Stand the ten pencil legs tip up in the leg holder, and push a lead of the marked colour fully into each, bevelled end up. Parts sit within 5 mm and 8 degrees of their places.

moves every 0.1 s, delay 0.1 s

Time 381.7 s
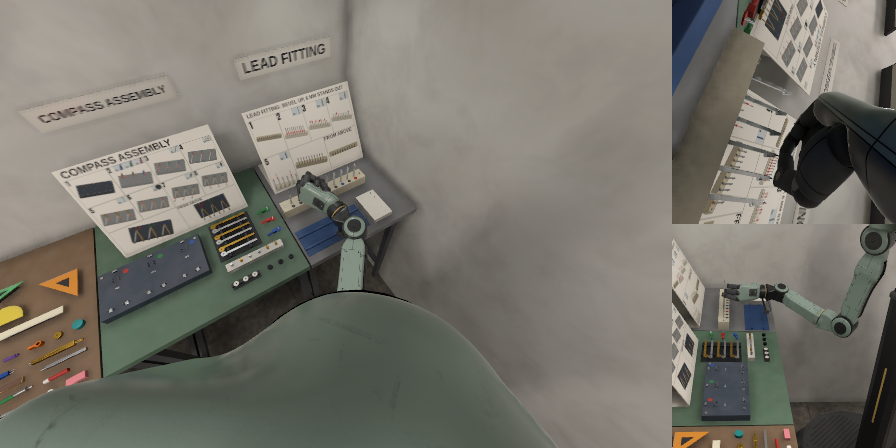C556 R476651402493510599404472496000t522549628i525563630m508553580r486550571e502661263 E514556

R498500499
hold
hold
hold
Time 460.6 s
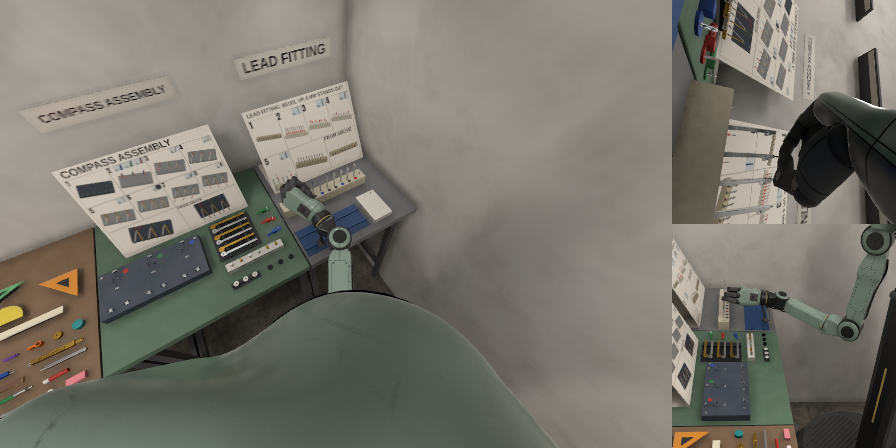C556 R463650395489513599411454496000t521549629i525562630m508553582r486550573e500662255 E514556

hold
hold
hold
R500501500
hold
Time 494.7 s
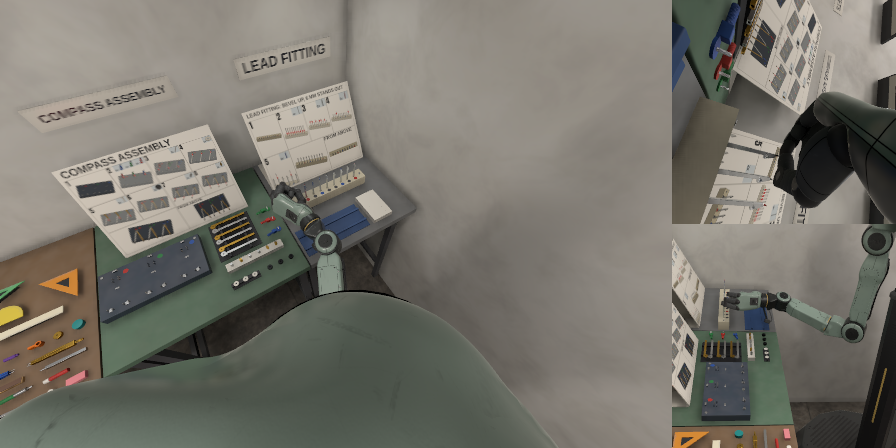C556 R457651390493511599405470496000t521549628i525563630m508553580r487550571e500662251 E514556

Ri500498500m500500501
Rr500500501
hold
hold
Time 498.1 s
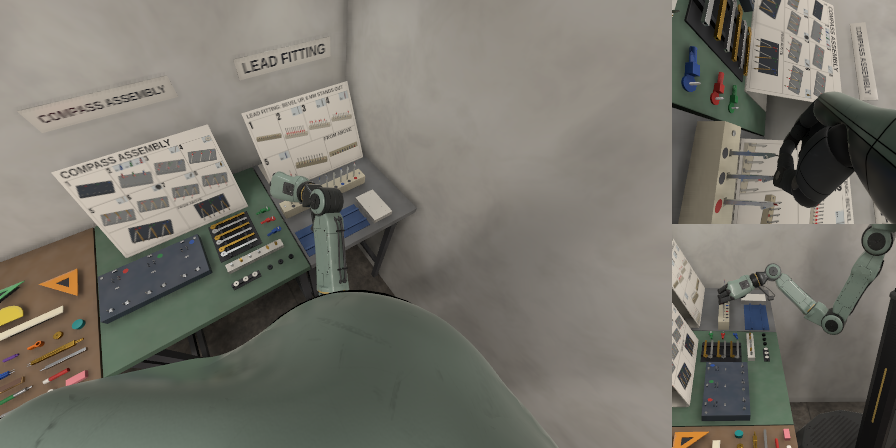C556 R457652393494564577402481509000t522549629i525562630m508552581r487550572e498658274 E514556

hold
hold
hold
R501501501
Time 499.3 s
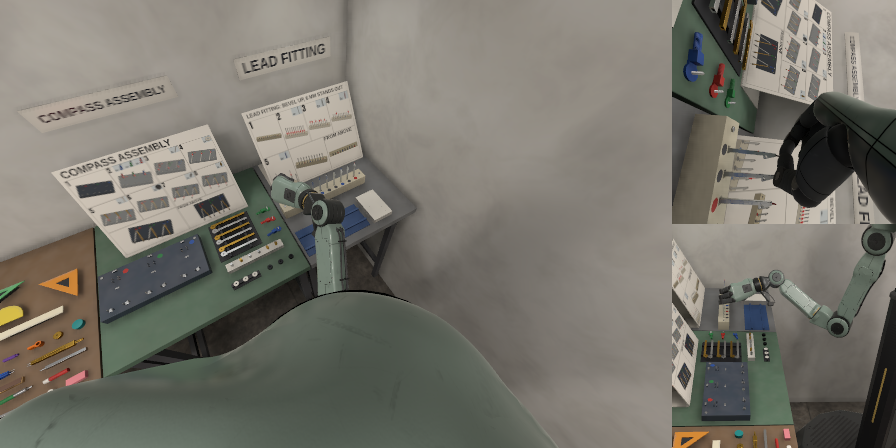C556 R457652393493549587403477505000t522549629i525562630m508552581r487550572e499660266 E514556

R500501495518501502500
R500502496518501502500
R500503497517500502500
R500503497514500502500r500500501
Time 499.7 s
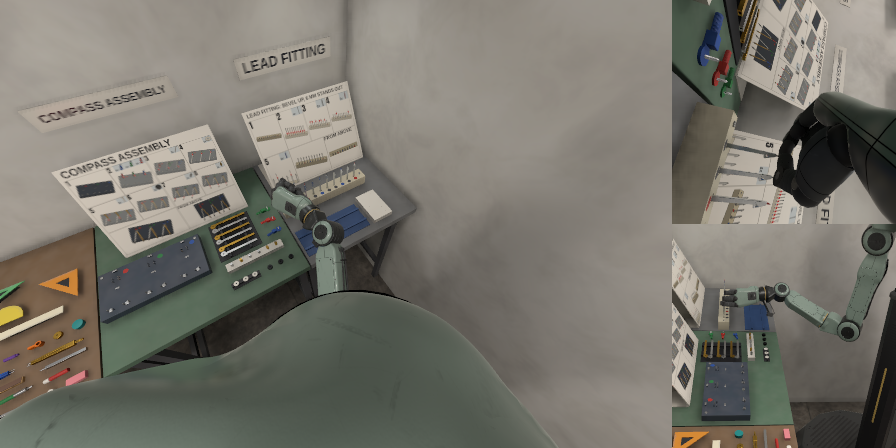C556 R457651391493525597404473500000t522549629i526562630m508553579r487550571e499662255 E514556

R500502498509501501500m500500501
R500502499
hold
Rt501503498i500498499m500500499r500500499
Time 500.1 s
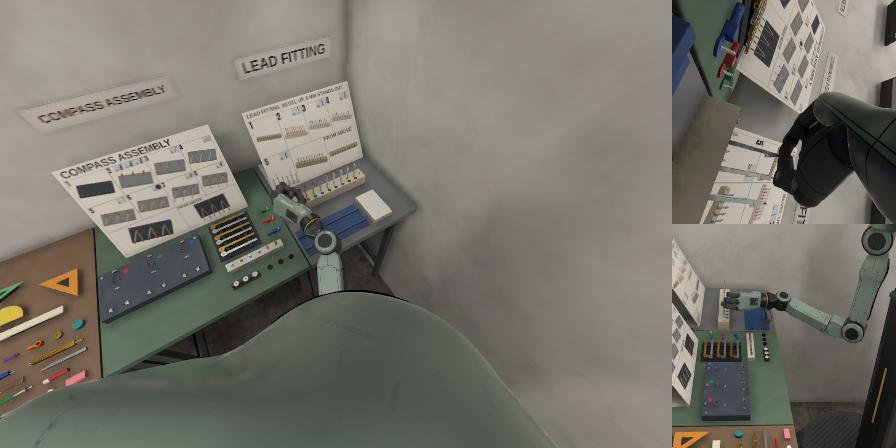C556 R457651391493511599404472497000t522549629i526562630m508553580r487550571e500662251 E514556

Rm500499500r499500500
R500500500t501503499r500500501
R499500499m500500501
R498499499m500500501
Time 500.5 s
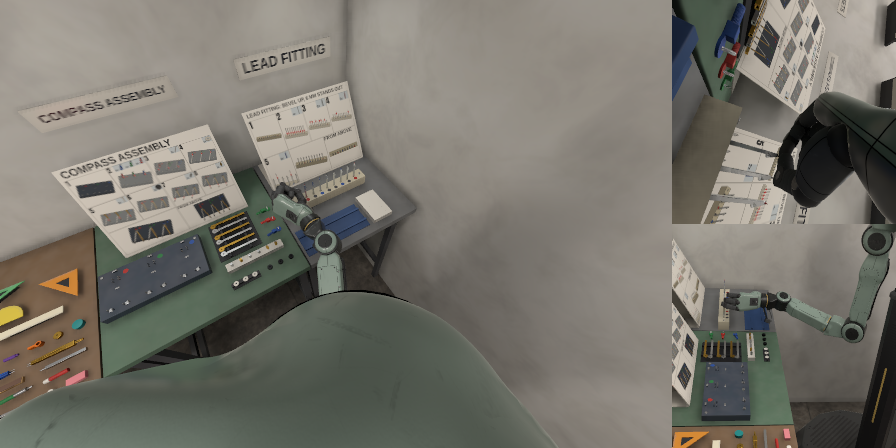C556 R457651391493511599404472497000t522549629i526562630m508553580r486550571e500662251 E514556

R498499499
hold
R500500500
hold
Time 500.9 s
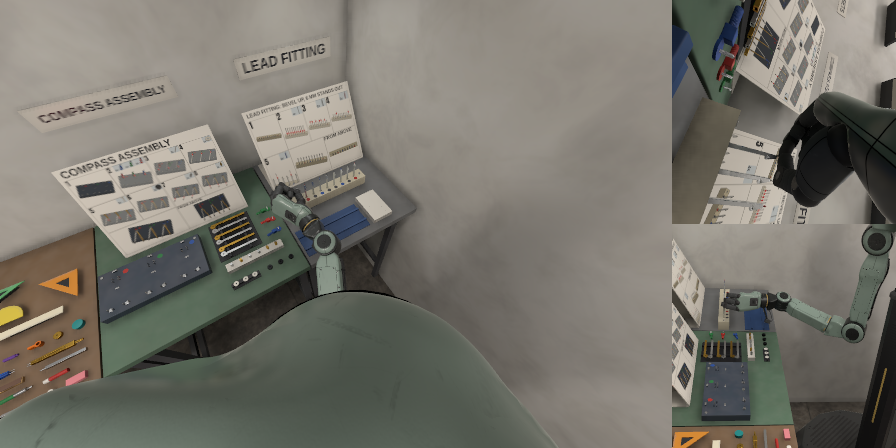C556 R456651390493511599404472497000t522550629i526562631m508553581r487550572e500662251 E514556

hold
R500498500499500500500
R500495501498500500500
R500495501493499499500
R499497502488499499500
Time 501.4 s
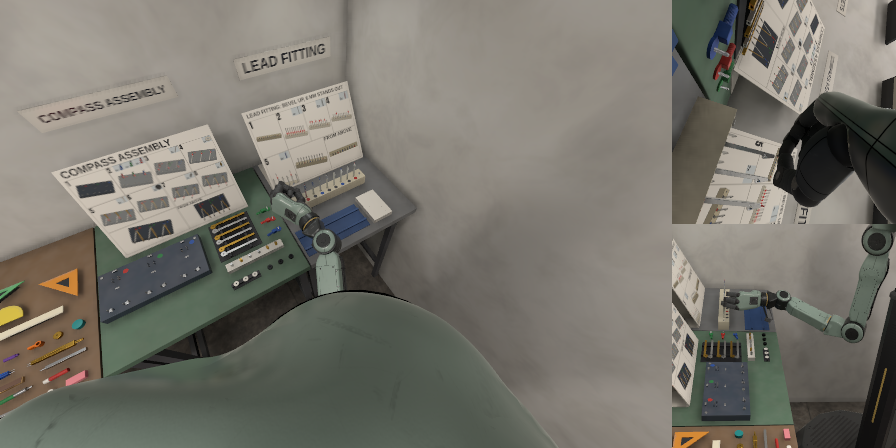C556 R456650390493514599404472497000t522550629i526562631m508553581r487550572e500662251 E514556

R500498503484499498500t501503498
R500498503481499498500
R500499504479500498500t501504498i500497499
R500499504478500497500i500497498m500501499r500500499
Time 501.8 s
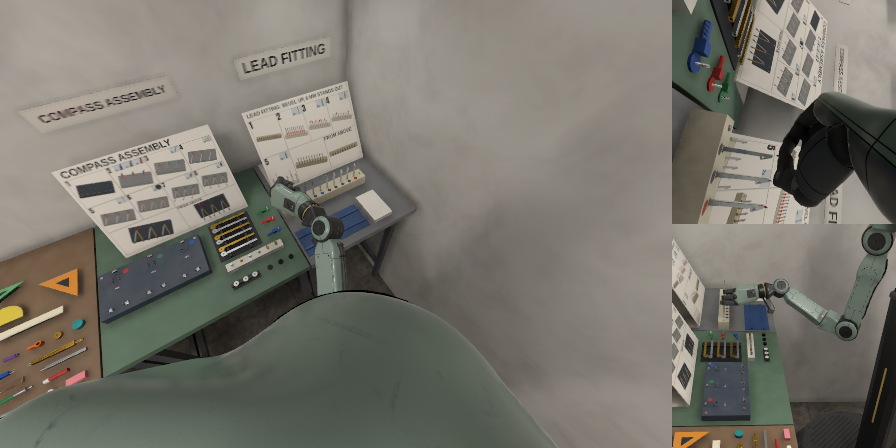C556 R456650391492538592403475502000t522550629i526562631m508553581r487550572e499661258 E514556

R500498504478499497500m500501498r500500498
R500499503483499498500
R501501502490500499500
R500501501495500499500
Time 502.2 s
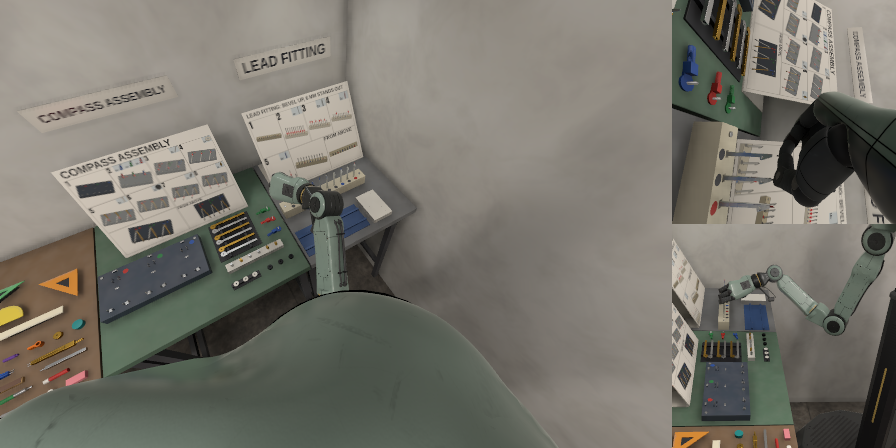C556 R456651392494562578402480508000t522550629i525562630m508554579r487550570e498659272 E514556

R500500500t501503498i501498499
Rm500499501r500500501
Rm500499502r500500502
Ri500498499
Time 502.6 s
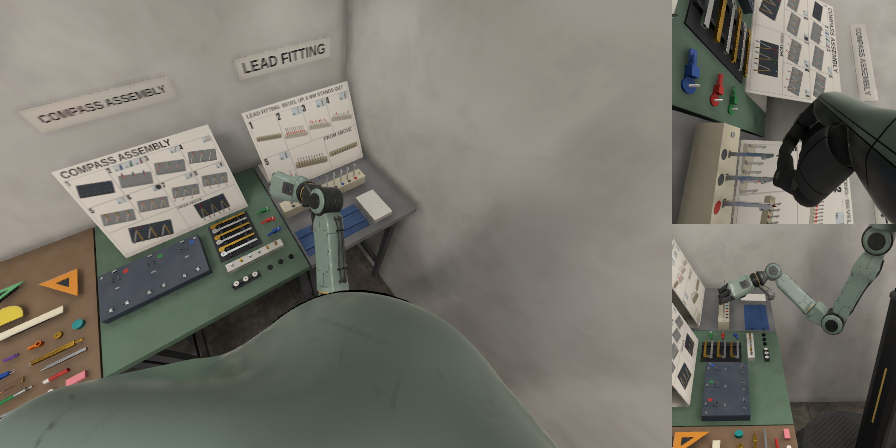C556 R456651392494564577402481509000t522550629i526562630m508553580r487550571e498658274 E514556

R500500499502500502500
R500500499503501505500m500500501
R502500499504502507500
R502500498506502508500
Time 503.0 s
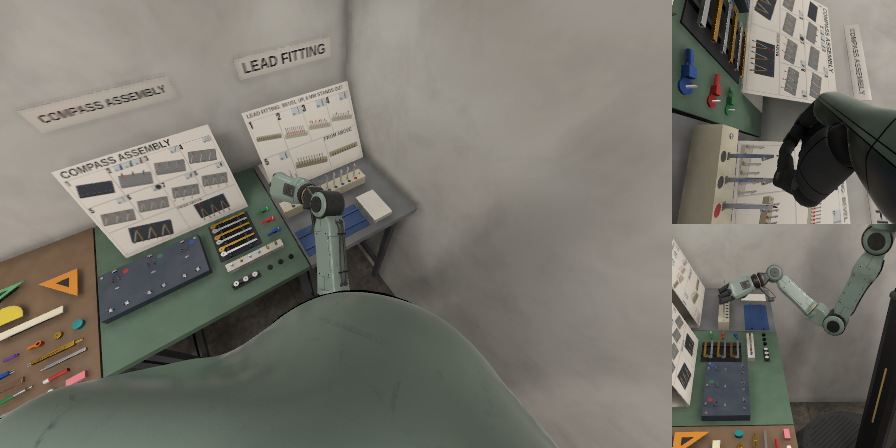C556 R456651392492561578403476509000t522550629i526562630m508552581r487550572e498659272 E514556

R502501498506502508500
R502501498506502508500i500497499
R502500498506502508500i500498499
R501500498507502508500
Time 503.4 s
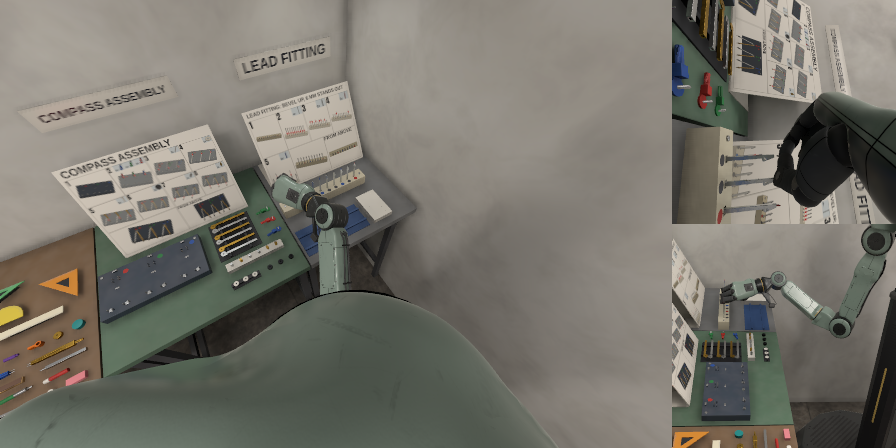C556 R457651391487553584407463509000t522549629i525562630m508552582r487550572e499660265 E514556

R501501498507502508500
R502501498506502508500
R502501498506502508500
R502501499506502508500
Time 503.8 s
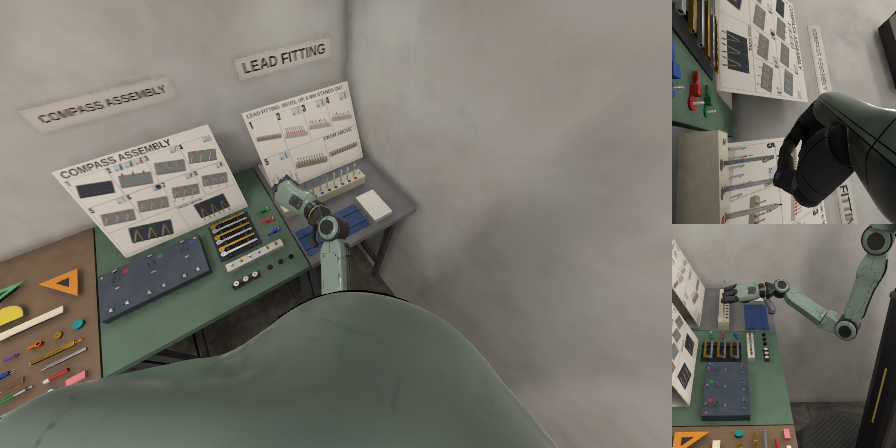C556 R458651391484543589413452508000t522549629i525562630m508552582r487550572e500661258 E514556

R502502498506501508500
R501501498506501508500
R501503499504502506500
R500504499503501504500
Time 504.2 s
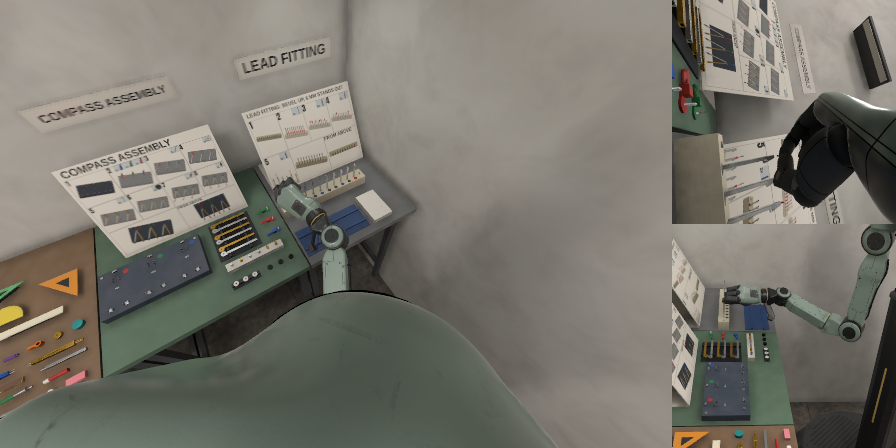C556 R458651390481534592419441505000t522549629i525562630m508552582r487550572e500662254 E514556

R500503500
hold
hold
hold
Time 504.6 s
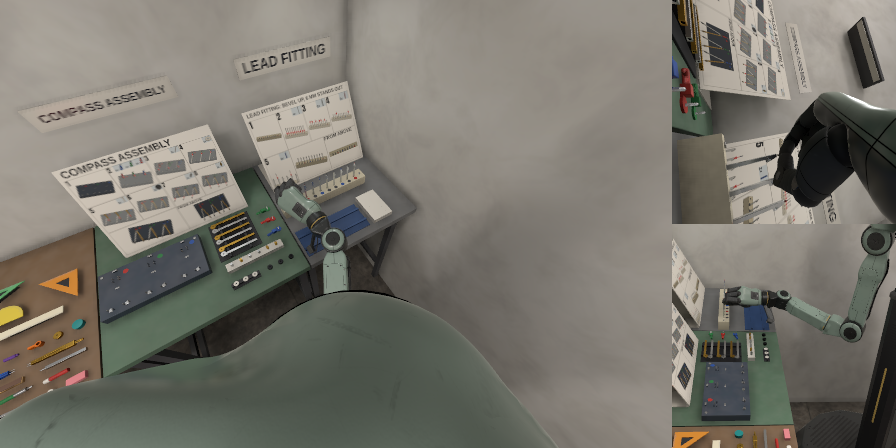C556 R458652390481531593421439505000t522550629i525562630m508552582r487550572e500662253 E514556

R500500501
R499500502
R499500502
hold
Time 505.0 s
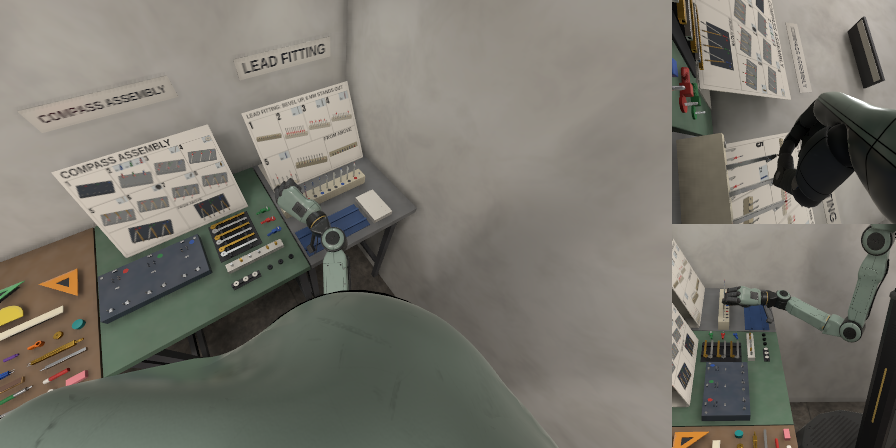C556 R458652391481531593421439504000t522550629i525562630m508553582r487550572e500662253 E514556

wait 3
R500499500
hold
R500498501
R499497501
R499498501
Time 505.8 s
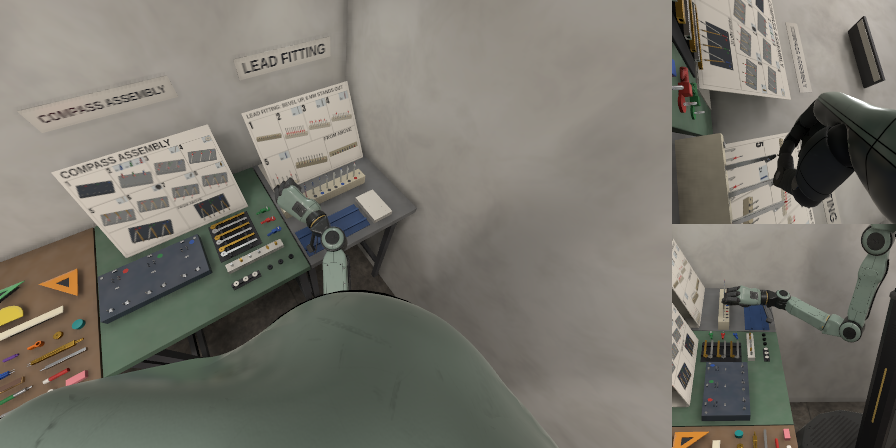C556 R458651391481531593421439505000t522550629i525562630m508552582r487550572e500662253 E514556

hold
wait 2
R500501501
hold
R500502500
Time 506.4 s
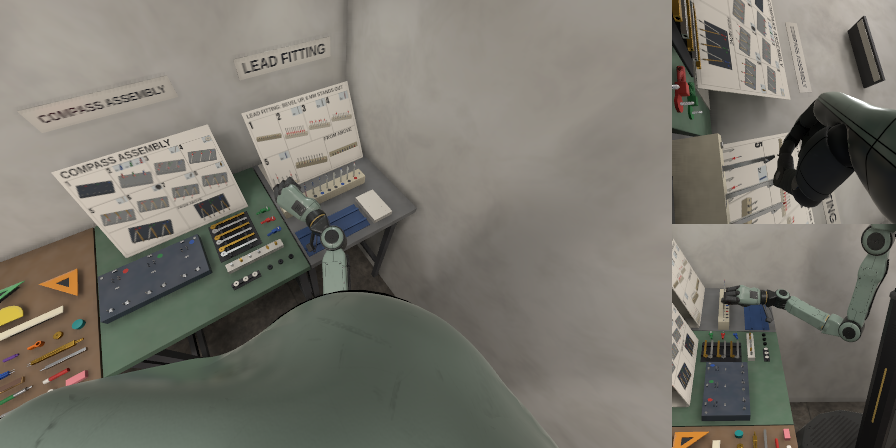C556 R458651391481531593421439504000t522550629i525562630m508552582r487550572e500662254 E514556

hold
R500501500
hold
R501501501
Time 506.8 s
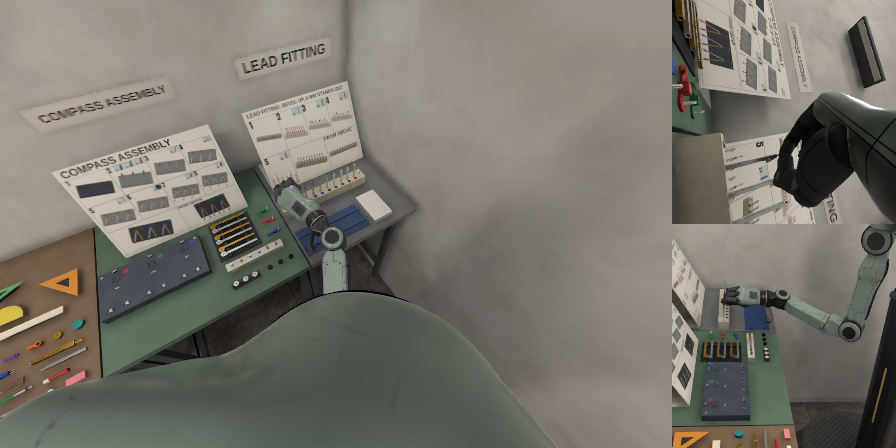C556 R458652391481531593421439504000t522550629i525562630m508552582r487550572e500662254 E514556

R502501501
hold
hold
R500500500
hold
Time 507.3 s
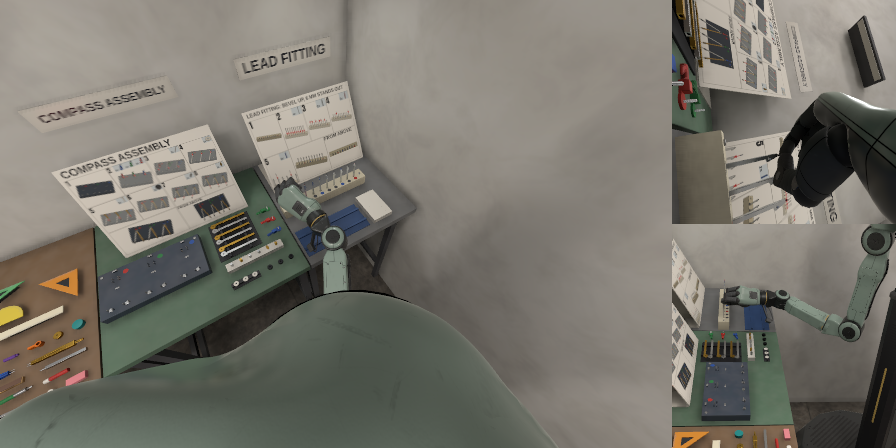C556 R458652392481531593421439505000t522550629i525562630m508552582r487550572e500662254 E514556

hold
R500500500501500499500
R500500500502500498500
R499500500503500495500
R499500499505500492500
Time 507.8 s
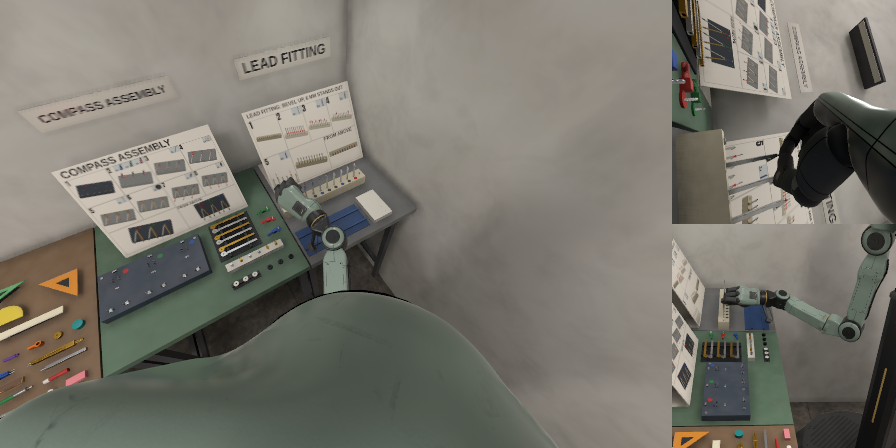C556 R458652392482530593420440504000t522550629i525562630m508552582r487550572e500662254 E514556

R498500499506500490500
R498501499507500488500
R498501499507500488500
R499501499506500489500
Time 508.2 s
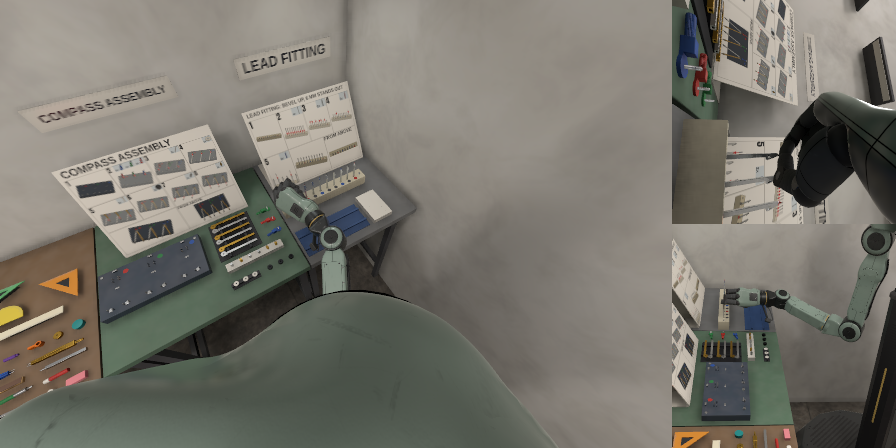C556 R458652391486524596412453499000t522550629i525562630m508552582r487550572e500662254 E514556

R499500500504500494500
hold
R500500500500500500500
hold
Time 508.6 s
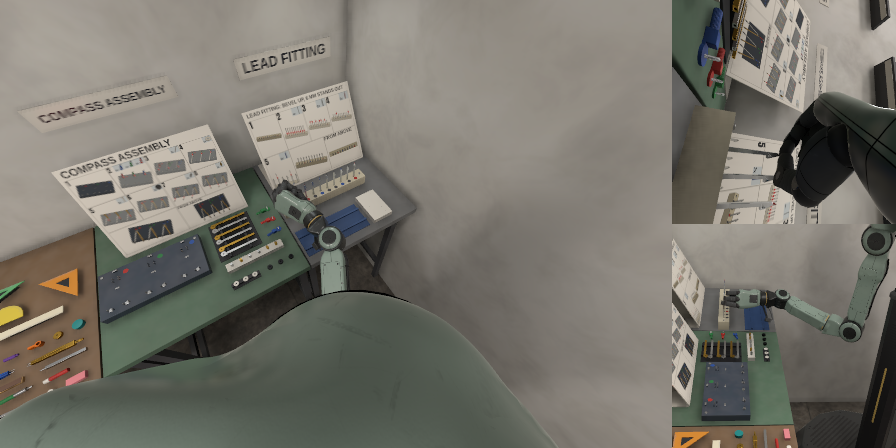C556 R457652391488520597408462496000t522550629i525562630m508552582r487550572e500662254 E514556

R500500500500500499500
R499500500502500496500
R499501499505500493500
R499501499505500492500
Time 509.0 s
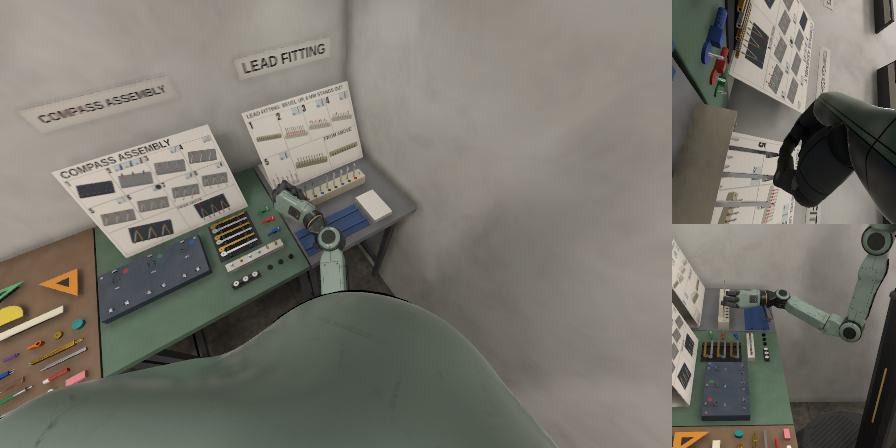C556 R457651391489518598406466496000t522550629i525562630m508552582r487550572e500662254 E514556

R499501499504500493500
R499501499
R499501499
R498501499
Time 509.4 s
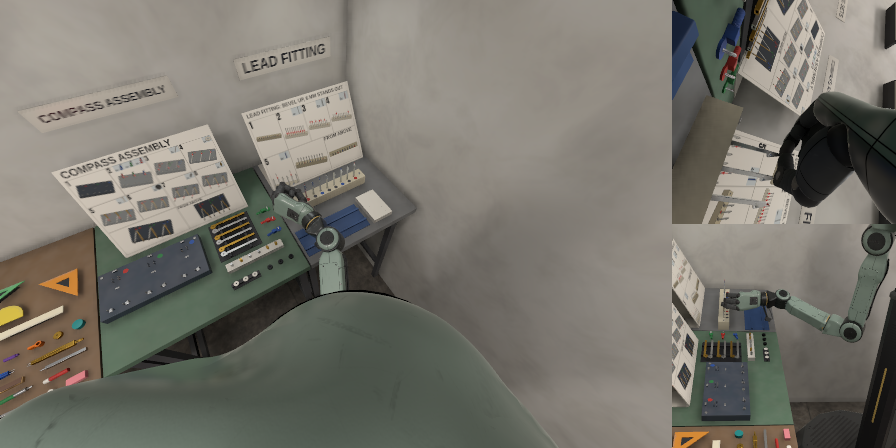C556 R457652391490514599404474494000t522550629i525562630m508553582r487550572e500662253 E514556

hold
R499500500
hold
hold
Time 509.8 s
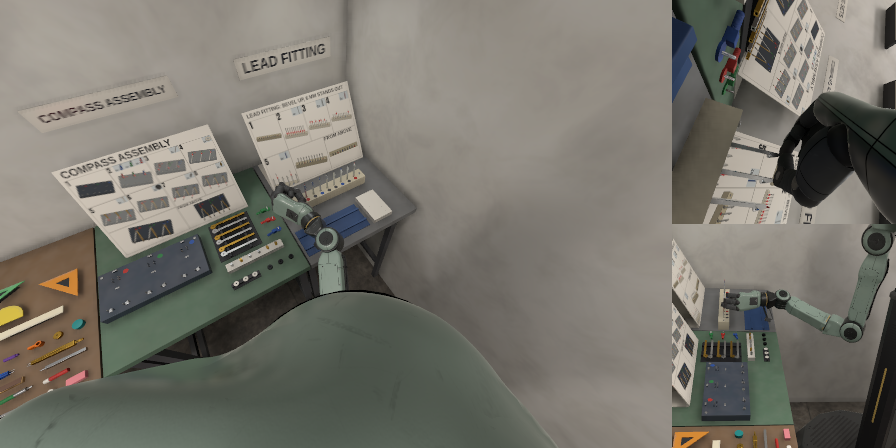C556 R456652390490514599404473494000t522550629i525562630m508553582r487550572e500662253 E514556

R501500501
R502500501499500501500
hold
R501501501
hold
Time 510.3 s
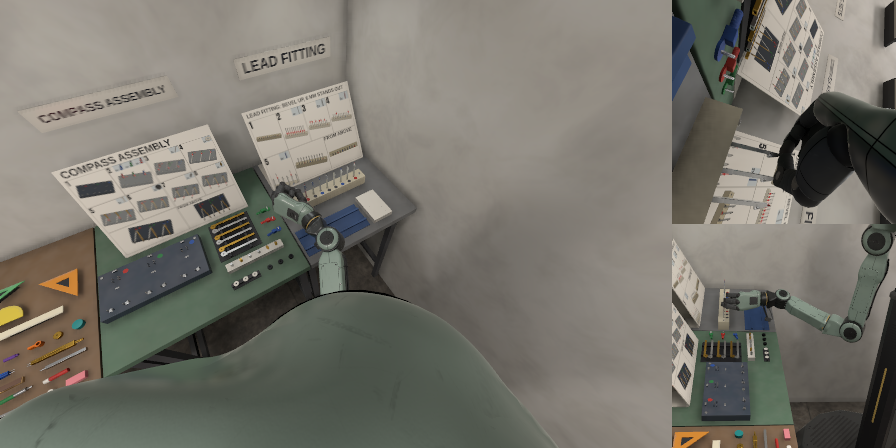C556 R457652391490515598404473494000t522550629i525562630m508553582r487550572e500662253 E514556

hold
hold
Rt500501499i500499499
Rt499500500i500499500
Rt500499500i500501500
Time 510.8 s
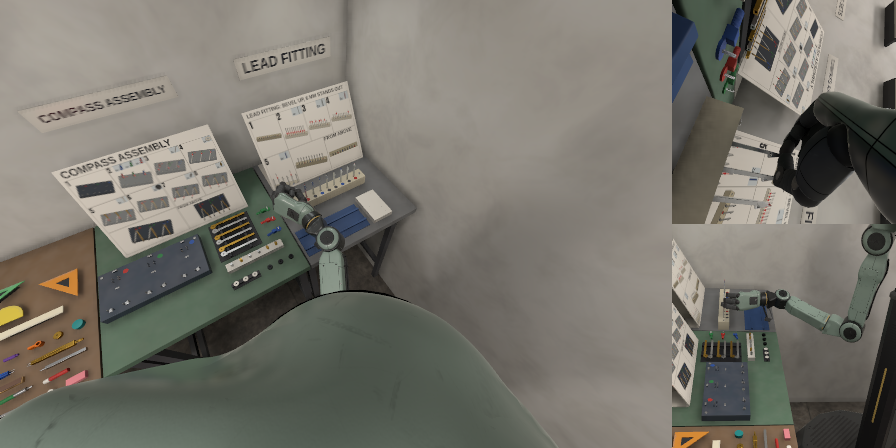C556 R457652391490515598404473494000t522550629i525562630m508553582r487550572e500662253 E514556

hold
Rt501498500i500502500
hold
Rt500494500i499505500
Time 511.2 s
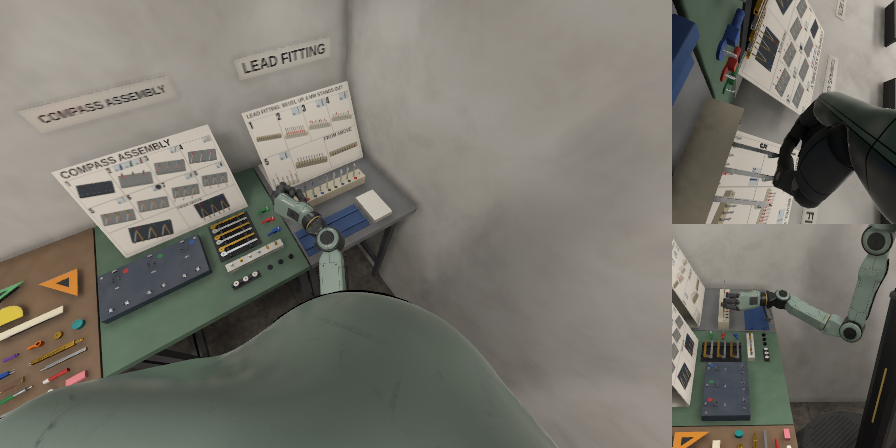C556 R457652391490515598404473494000t521548629i525563630m508553582r487550572e500662253 E514556

Rt501492500i499506500m500500503r500499504
Ri499505500m500501504r500499505
Rt501498500m500501504r500499505
Rt500501500i500501500r500499504
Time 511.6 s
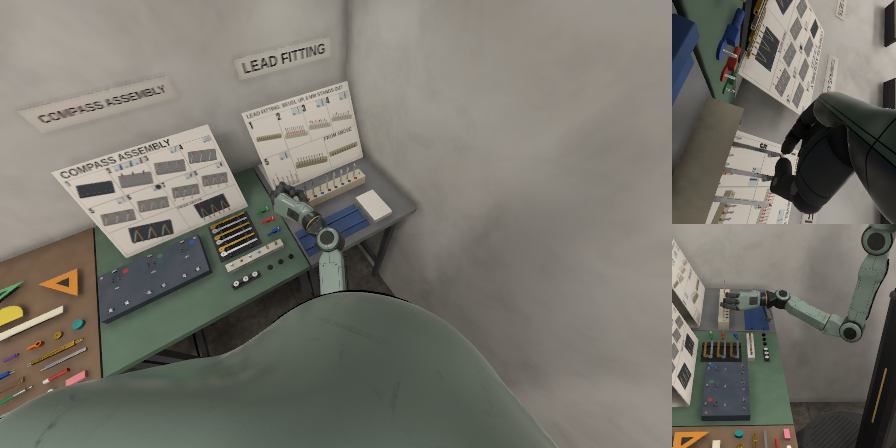C556 R457652391490515598404473494001t522541629i524570631m508553584r487549576e500662253 E514556

Rm499500502
R500499500m499500502
R500497500m500500502
R500494500
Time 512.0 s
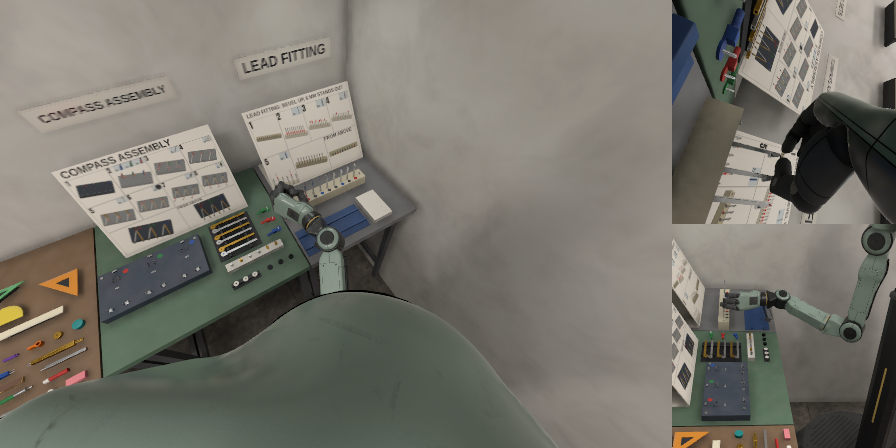C556 R457652391490515598404473494001t522542629i524571631m508553587r487548579e500662253 E514556

R500491500m500499502
R500491500
R500494500
R500497500
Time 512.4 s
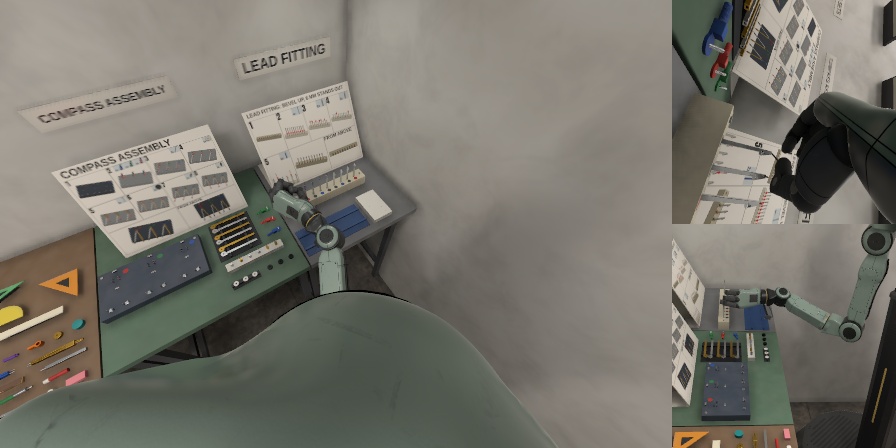C556 R457649391490515598404473494001t522542629i524571631m508552590r487548580e500662254 E514556

hold
hold
hold
hold
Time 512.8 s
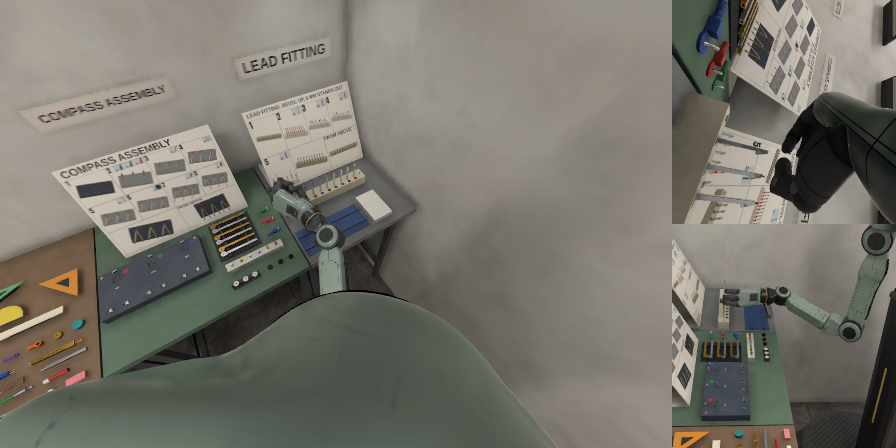C556 R457648391490515598404473494001t522542629i524571631m508552590r487548580e500662254 E514556

hold
hold
hold
hold
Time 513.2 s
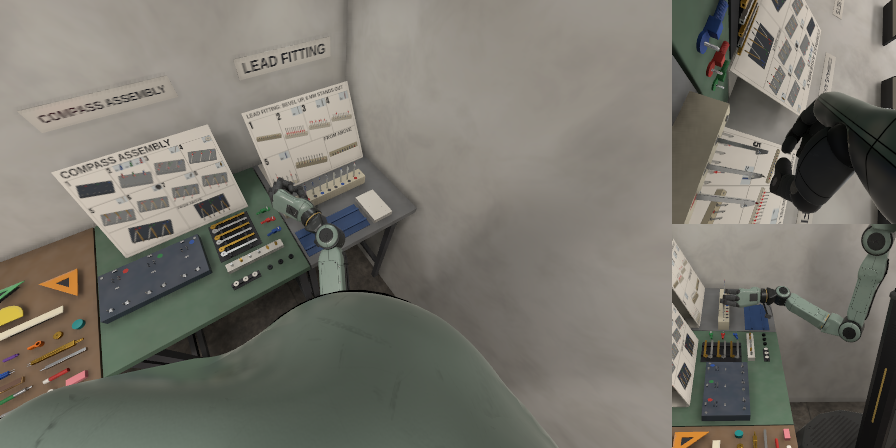C556 R457648391490515598404473494001t522542629i524571631m508552590r487548580e500662254 E514556

hold
R501499501496500500500t500498500i500502500
R501497502491499499500
R502495503486498498500
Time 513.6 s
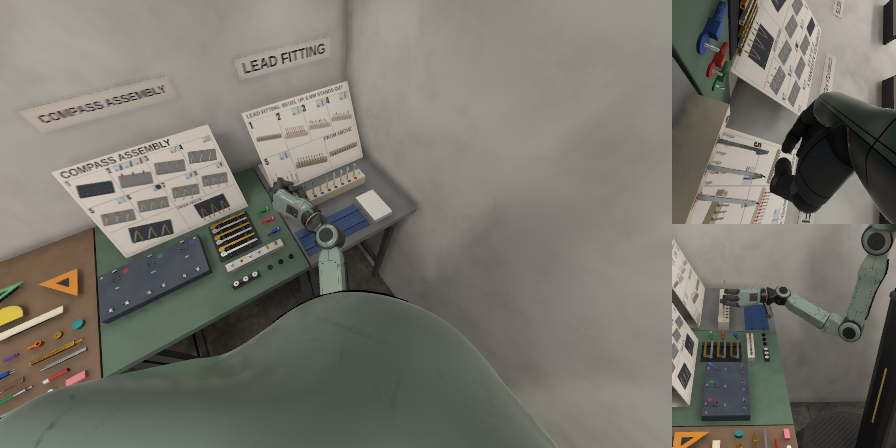C556 R457648391490517598404472495001t522541629i524571631m508552590r487548580e500662254 E514556

R503494504481497497500
R503493505478497497500
R504493506476497496500
R505493507474497495500
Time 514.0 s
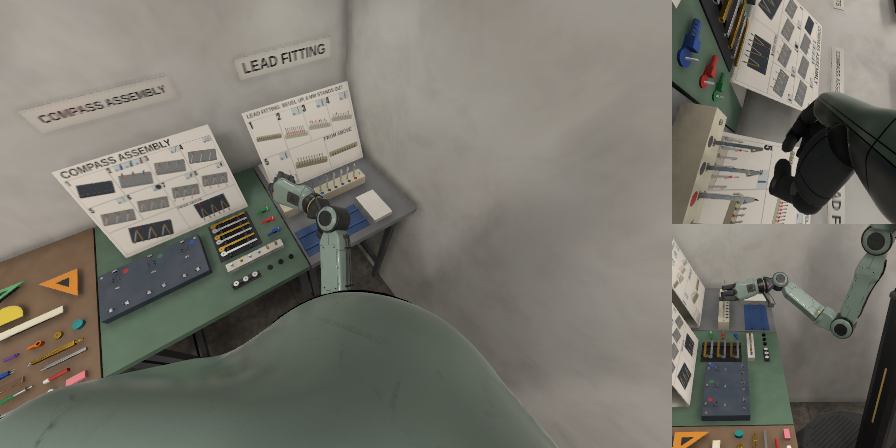C556 R458647392487542590403475498003t522540629i524573631m508552590r487548580e499660265 E514556

R505495509473494495500
R505498511474491494500
R506499512475489494500
R507500512477487494500
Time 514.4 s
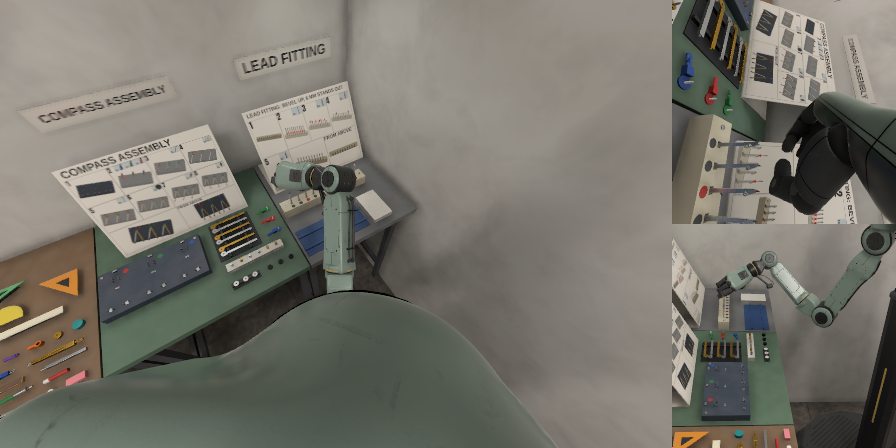C556 R460646395485574566402483497003t522540629i524573631m508552590r487548580e500652289 E514556

R507501512479486494500
R506501511481487494500
R505501510484489495500
R504501509485490495500
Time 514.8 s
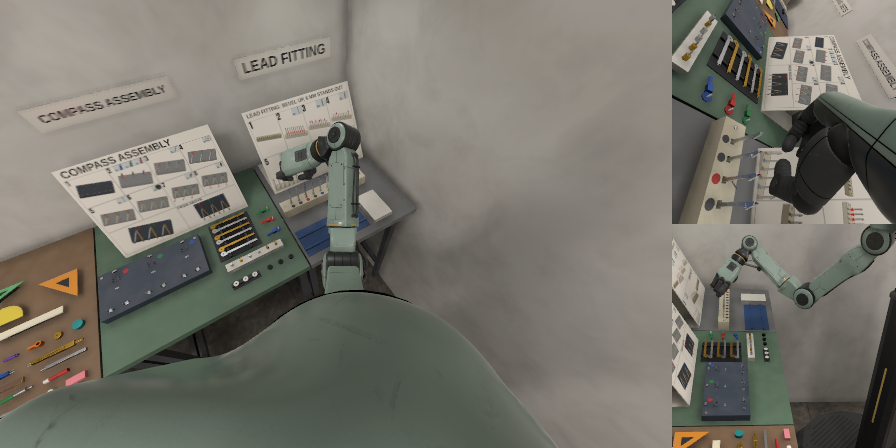C556 R463648399483592536402489482003t522540629i524573631m508552590r487548580e501637312 E514556

R504501508486491496500
R503501508489493496500
R503501507490494496500
R503501506490493497500
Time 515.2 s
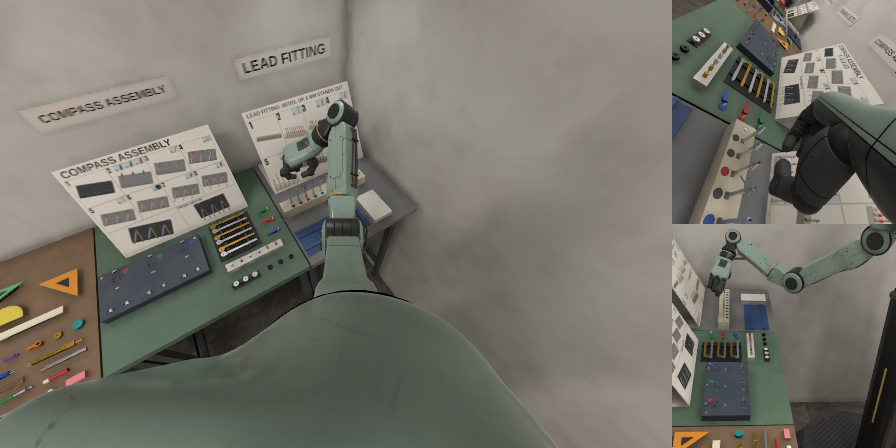C556 R465649402485598514405490471003t522540629i524573631m508552590r487548580e501622326 E514556

R502501506490493497500
R502501506492494497500
R502501505493496497500
R501500502496498498500
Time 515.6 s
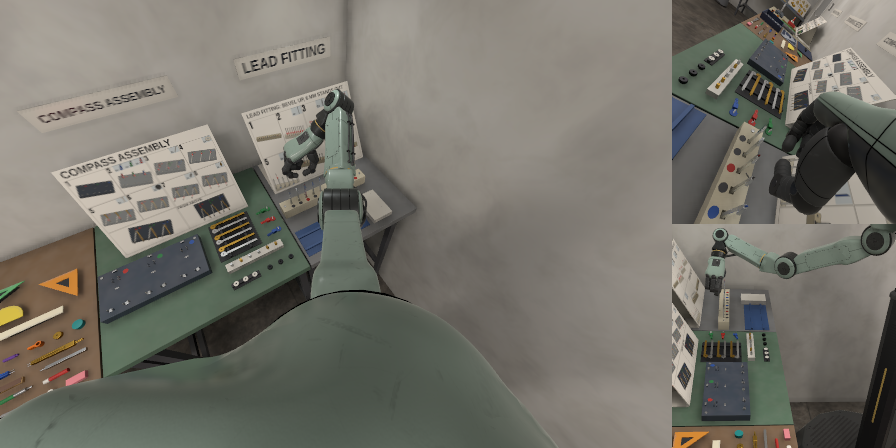C556 R466649403489599498408489463003t522540629i524573631m508552590r487548580e499607336 E514556

hold
hold
hold
R501506500
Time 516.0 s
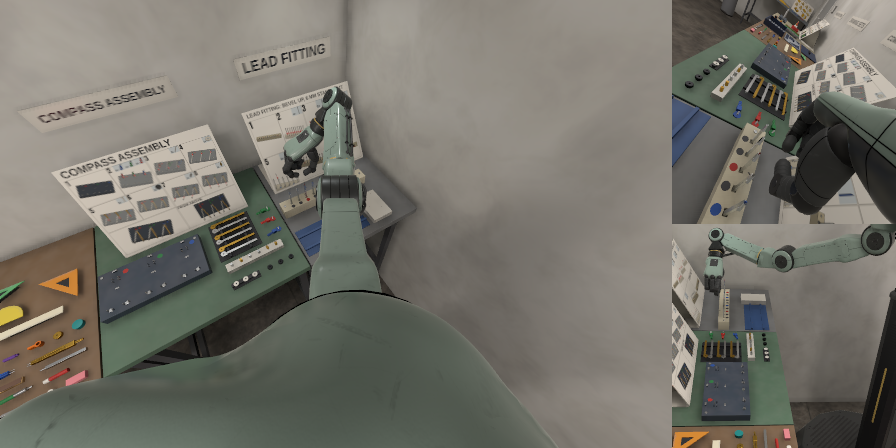C556 R466649404491599494408489461003t522540629i524573631m508552590r487548580e499602338 E514556

R501512499
R501516499
R501517499
R501518499
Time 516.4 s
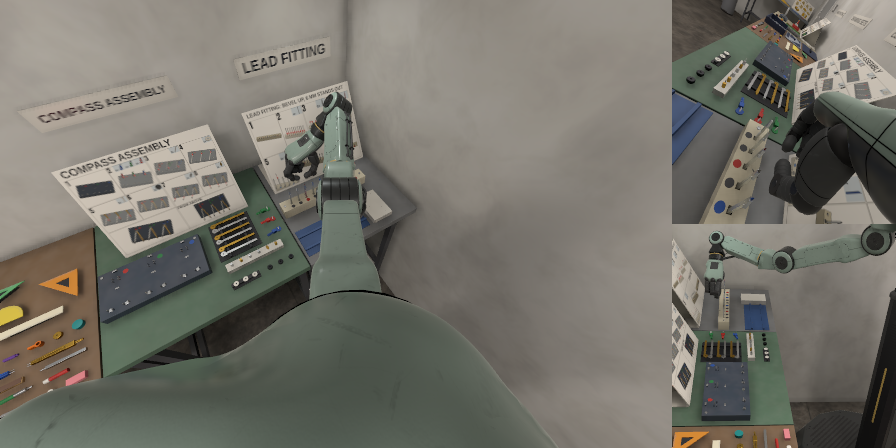C556 R467654404491599494408489461003t522540629i524573631m508552590r487548580e499603338 E514556

R501517499
R501516499
R501516498
R501514498
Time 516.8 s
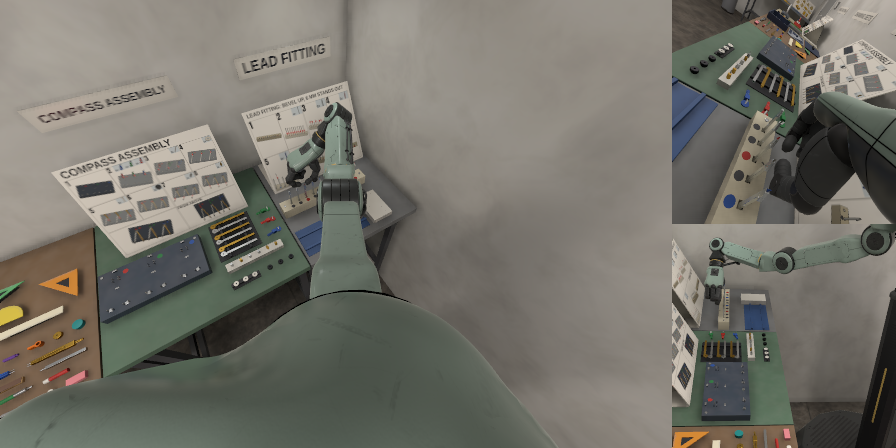C556 R467661403491599494408489462003t522540629i524573631m508552590r487548580e499604337 E514556

R500511499
R500506500
hold
hold
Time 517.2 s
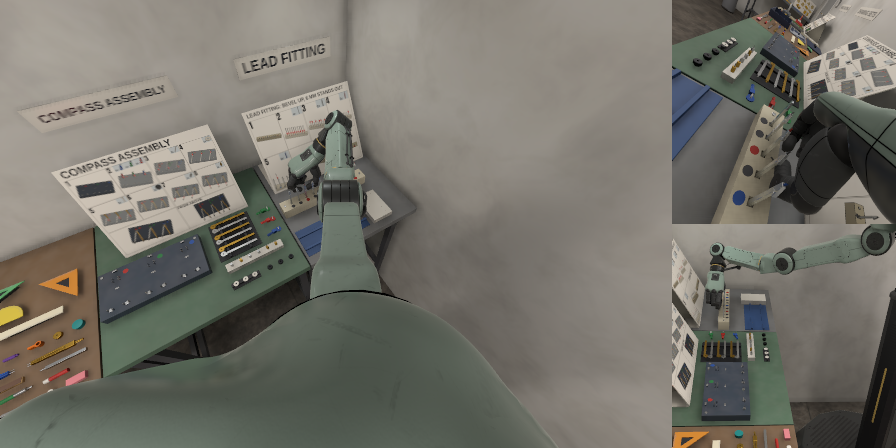C556 R467666403491599494408489462003t522540629i524573631m508552590r487548580e499604337 E514556

R500505499
R500509499
R501510499
R501508500
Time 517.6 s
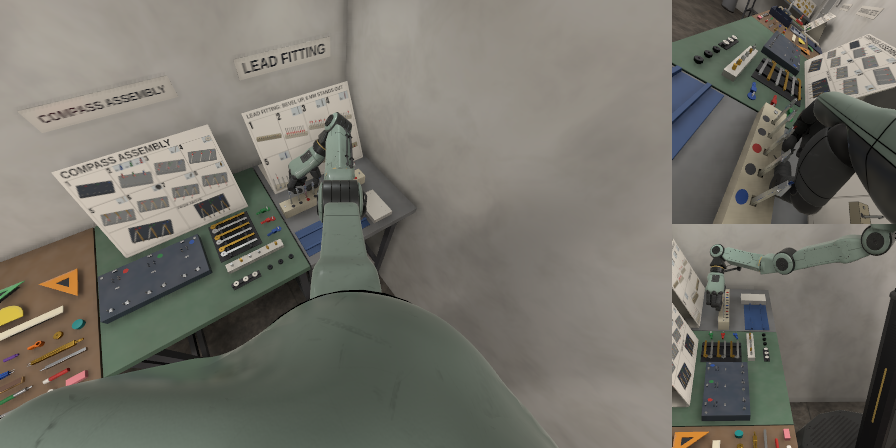C556 R467669402491599494408489462003t522540629i524573631m508552590r487548580e499604337 E514556

R500505500
hold
hold
hold
